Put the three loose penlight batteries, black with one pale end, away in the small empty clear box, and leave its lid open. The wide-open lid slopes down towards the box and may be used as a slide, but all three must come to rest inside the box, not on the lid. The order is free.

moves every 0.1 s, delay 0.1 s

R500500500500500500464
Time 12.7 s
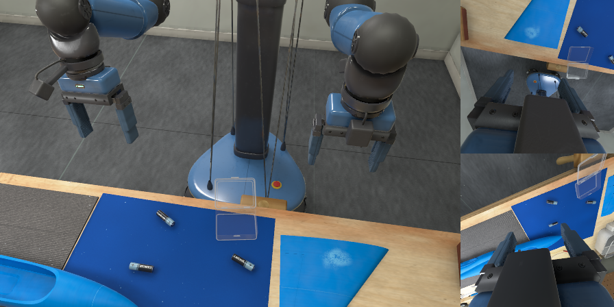C548 R443622372510598481594485471094e453597455 L550620354500600500401500515094e562586429

R502497495499507496500 L500494498498500500500
R505492488496519489500 L501485494495500501500
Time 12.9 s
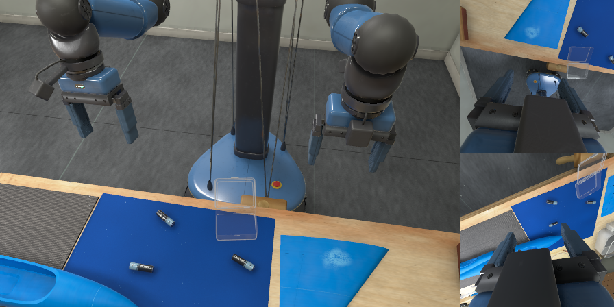C548 R444622371510598480594484470094e453597455 L550620354500600500401500515094e562586429

R506489483496526485500 L502477490493499501500
R507488481497527483500 L503472488492499501500
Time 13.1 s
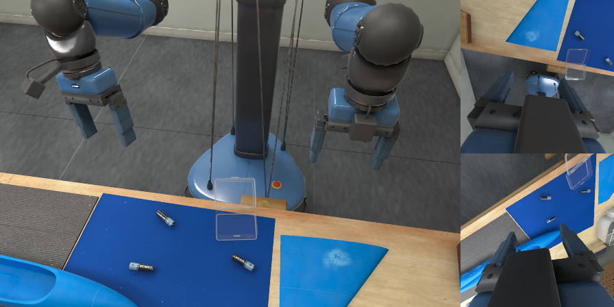C548 R445620368516596475585474455083e452596454 L551616352499600495401500515094e562586429

R506487480498527483500 L503468488491499501500
R506486480499527483500 L503467487490499501500
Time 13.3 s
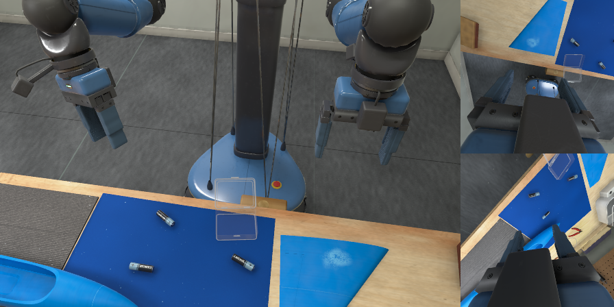C548 R446617364523592469570463439058e451595453 L551609350499599489401500514094e562585428

R506485480501526482500 L503465486490499502500
R505485480502526482500 L504463486489499502500
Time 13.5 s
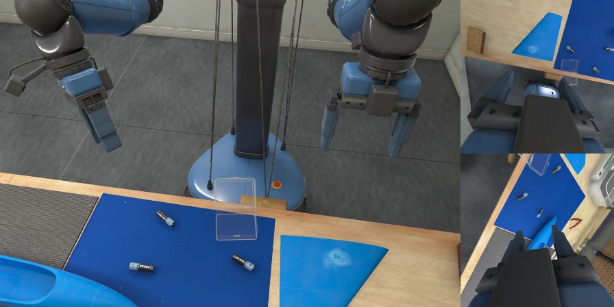C548 R448614359528589464550455426058e450593452 L552602347498598481401500513094e563584427

R505485481503526482500 L504463486489499501500
R505483481504526482500 L503464486490499501500
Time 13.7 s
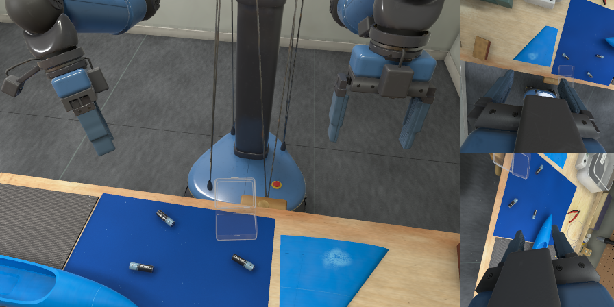C548 R449611354532586460528451417058e449590450 L553593343497596473401500512094e563582426

R503483481506526482500 L503466486490499501500
R503483481507525481500 L503468487490499501500
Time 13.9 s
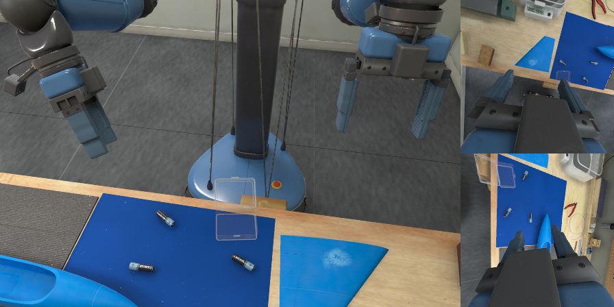C548 R450607350536583457504452412058e448588448 L553585340496594465401500512094e563579424

R502483482508525481500 L503472489492499501500
R501482483509525482500 L502476490493500501500
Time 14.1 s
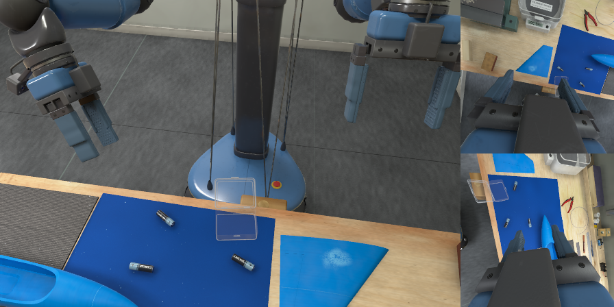C548 R450603346539580454480459411058e447584446 L554579337496591459401500511094e564577423

R501482485510525483500 L501483493495500501500
R501482486510524483500 L501493498
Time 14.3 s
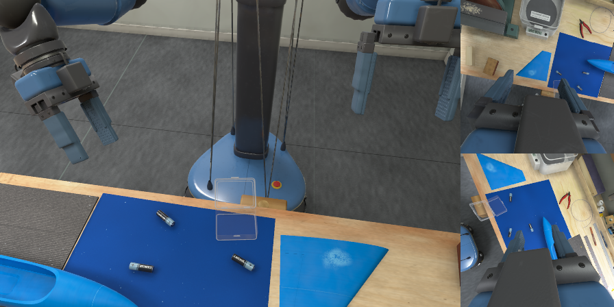C548 R450599342541578452458469414058e446580444 L554574335495589454401500511094e564575422

R500482487511524483500
R499483488512524484500
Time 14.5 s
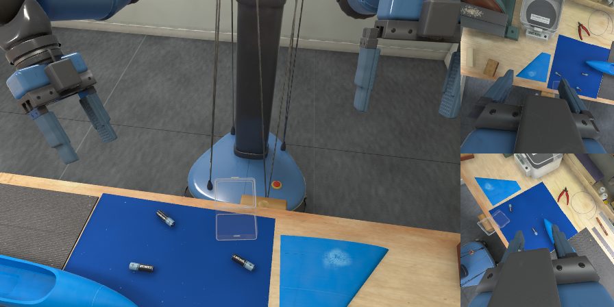C548 R451596339542576451440483422058e446577442 L555573335495588454401500511094e564574422

R500488492509517488500
R500494497504508495500
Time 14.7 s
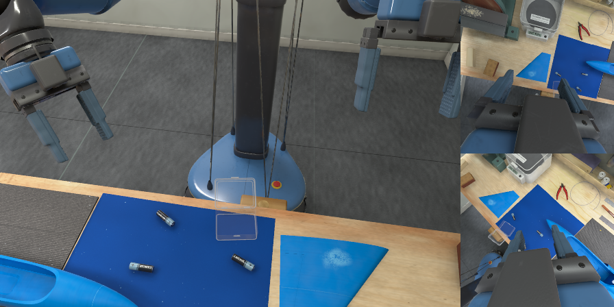C548 R450592336542576450426497432058e445572440 L555573335495588454401500511094e564574422

hold
hold
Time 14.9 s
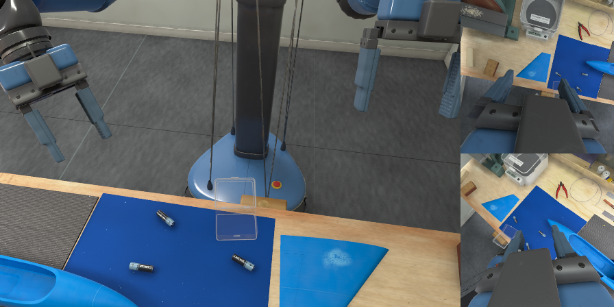C548 R450591336542576450424500435058e445571439 L555573335495588454401500511094e564574422

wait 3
R500502501 L500502500
R500507501e500507500 L500506501e500508500
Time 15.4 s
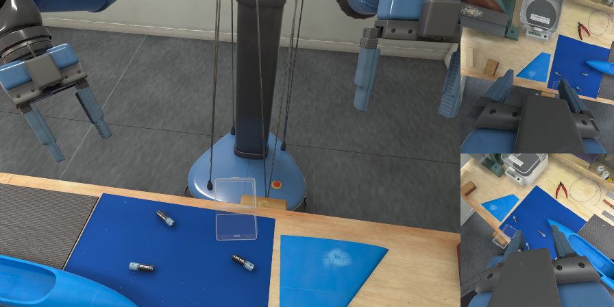C548 R450591336542576450424500435058e445571439 L555573335495588454401500511094e564574422

R500511500e500512500 L500511501e500513500
R500514500e500516500 L500515500e500516500
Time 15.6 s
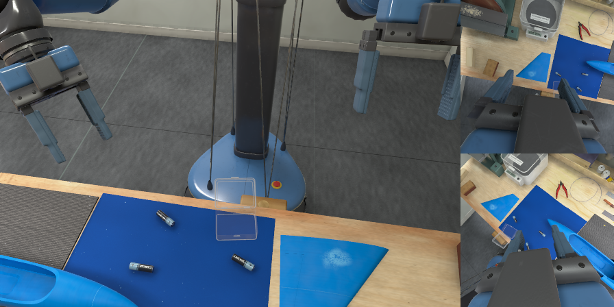C548 R450593336542576450424500435058e445572439 L555574335495588454401500511094e564575422

R500518500e500518500 L500518499e500519500
R500523500e500521500 L500522500e500522501
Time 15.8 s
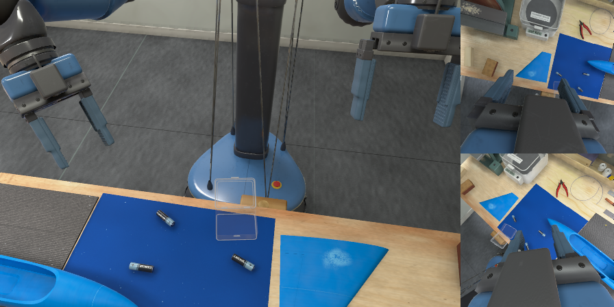C548 R450596336542576450424500435058e445576439 L555578335495588454401500511094e564579422

R500525500e500522501 L500525501e500525502
R501524501e500522501 L500523501e500524502
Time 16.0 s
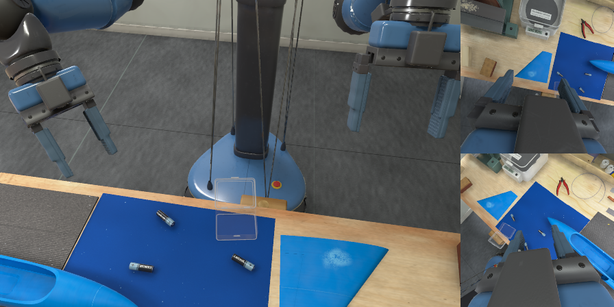C548 R450601336542576450424500435058e445580439 L555583335495588454401500511094e564584422

R501521501e500521500 L500520500e500521501
R500518500e499519500 L500519500e500520500
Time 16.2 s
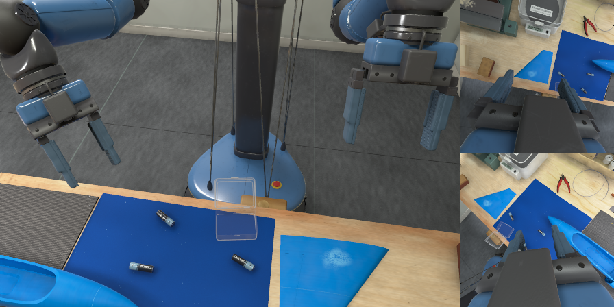C548 R450607336542576450424500435058e445585439 L555589335495588454401500511094e564589422

R500519500e499519500 L500520501e500521500
R500518501e499520500 L500519501e500520500
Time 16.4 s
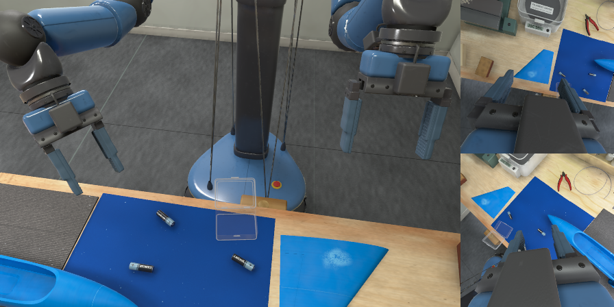C548 R451611336542576450424500435058e445590439 L555593335495588454401500511094e564593422

R500519501e499520500 L500519500e500520500
R500519500e499519500 L500518500e500520500
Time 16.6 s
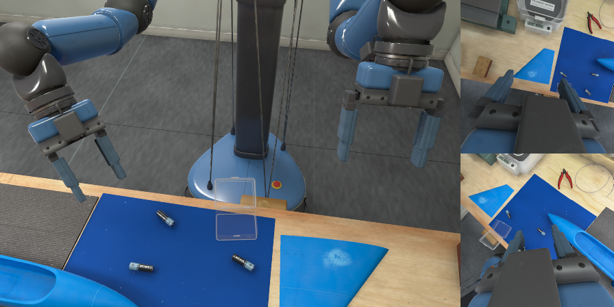C548 R451616336542576450424500435058e445594439 L555597335495588454401500511094e564598422

R500520500e499520500 L500520500e500521500
R500520500e500521500 L500521500e500522501
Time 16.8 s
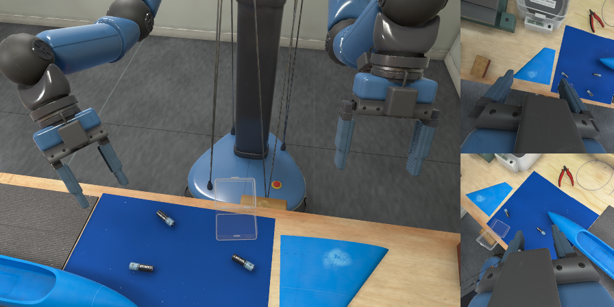C548 R450620336542576450424500435058e445599439 L555602335495588454401500511094e564602422

R500520501e500521500 L500520501e500521500
R500520501e500520500 L500520501e500521501
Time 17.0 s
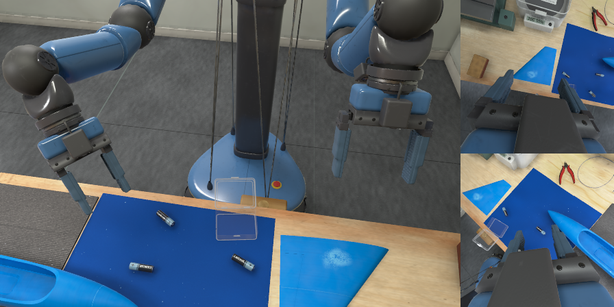C548 R450625336542576450424500435058e445603439 L555607335495588454401500511094e564607422

R500519500e500519500 L500519500e500520501
R500518500e499519500 L500518500e500520500
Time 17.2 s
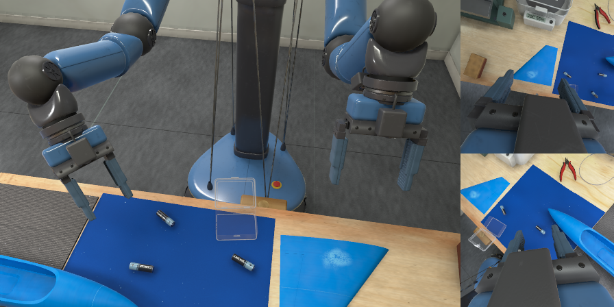C548 R450630336542576450424500435058e445608439 L555611335495588454401500511094e564612422

R500519501e500520500 L500518500e500520500
R500520501e500520500 L500520500e500521501
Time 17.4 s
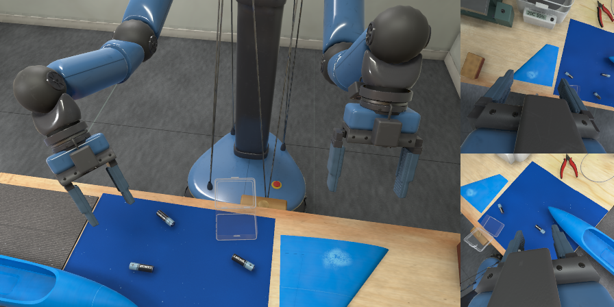C548 R450634336542576450424500435058e445612439 L555615335495588454401500511094e564616422

R500520500e500520500 L500520501e500521501
R500519500e500520500 L500520501e500521500
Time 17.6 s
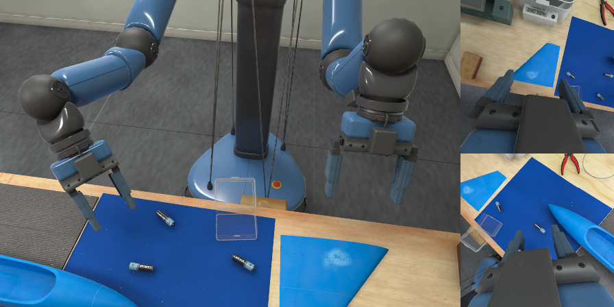C548 R450638336542576450424500435058e445617439 L555620335495588454401500511094e564620422

R500520500e500520500 L500520500e500521500
R500520500e500520500 L500520500e500521500
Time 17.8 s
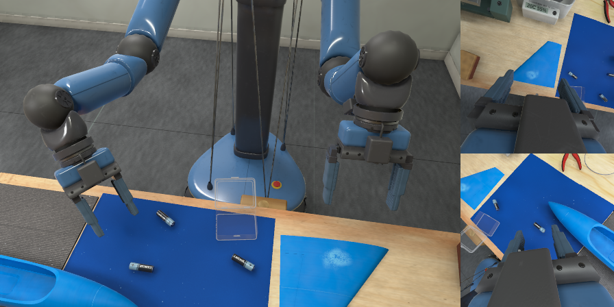C548 R450643336542576450424500435058e445621439 L555625335495588454401500511094e564625422

R500520501e500521500 L500520500e500521500
R500519501e500521500 L500519501e500521500
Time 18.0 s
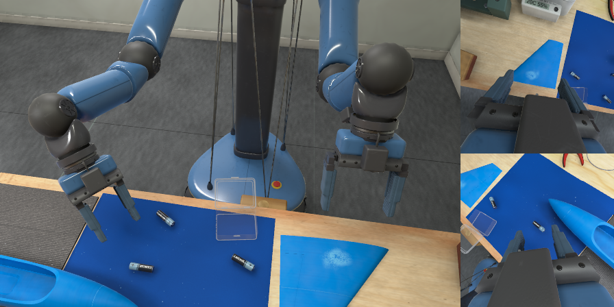C548 R450648336542576450424500435058e445626439 L555629335495588454401500511094e564629422

R500519500e500520500 L500519501e500521500
R500518500e500519500 L500518500e500520500
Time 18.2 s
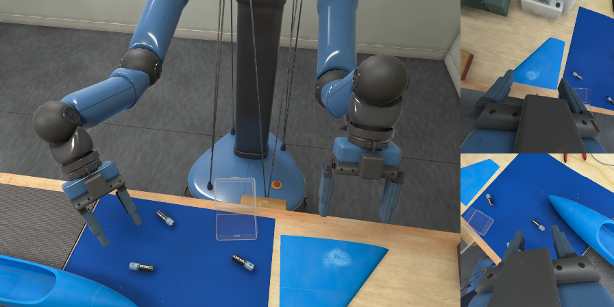C548 R450652336542576450424500435058e445631439 L555634335495588454401500511094e564634422

R501515501e500518499 L500515500e500517499
R501510501e500514499 L500510500e500513499
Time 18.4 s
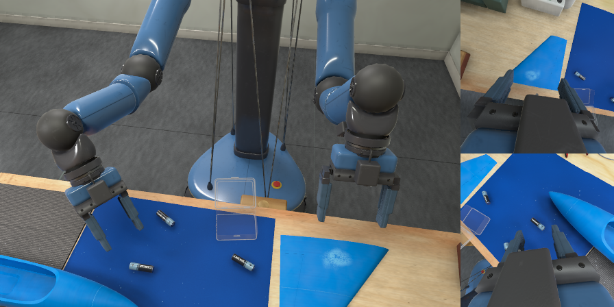C548 R450656336542576450424500435058e445635439 L554638335495588454401500511094e564638422

R500506500e499507499 L500505501e500508500
hold
